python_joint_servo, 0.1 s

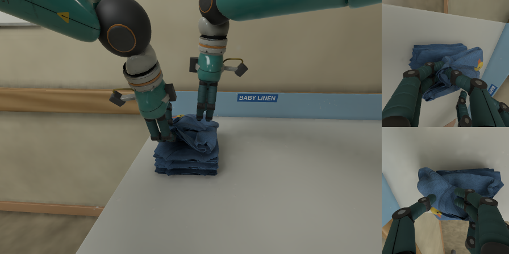R joints 91 20 -66 44 -103 79 45, 639 -35 924, 19 7 -98, -98 7 -19, 34, tips 0 -26 145, 12 25 146, -12 25 146. L joints 95 43 -95 92 -115 52 77, 575 53 895, 46 -16 -87, 88 -6 48, 0, tips 0 5 141, 12 -9 145, -12 -9 145. Torso joints 483. Base. Head 0 24. Camera 201 0 1073, 91 0 -41, 0 -100 0
right.servo_j([1.581, 0.353, -1.155, 0.766, -1.805, 1.373, 0.781])
right.gripper.move(0.034)
right.move_thumb(0.000, -0.026, 0.145)
right.move_index(0.012, 0.025, 0.146)
right.move_middle(-0.012, 0.025, 0.146)
left.servo_j([1.657, 0.743, -1.657, 1.613, -2.000, 0.900, 1.342])
left.gripper.move(0.000)
left.move_thumb(0.000, 0.005, 0.141)
left.move_index(0.012, -0.009, 0.145)
left.move_middle(-0.012, -0.009, 0.145)
torso.move(0.483)
base.move(0.000, 0.000, 0.000)
head.move(0.001, 0.420)

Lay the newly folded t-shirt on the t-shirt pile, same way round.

right.servo_j([1.578, 0.351, -1.157, 0.764, -1.810, 1.365, 0.781])
right.gripper.move(0.035)
left.move_thumb(0.000, -0.016, 0.129)
left.move_index(0.012, 0.010, 0.135)
left.move_middle(-0.012, 0.010, 0.135)
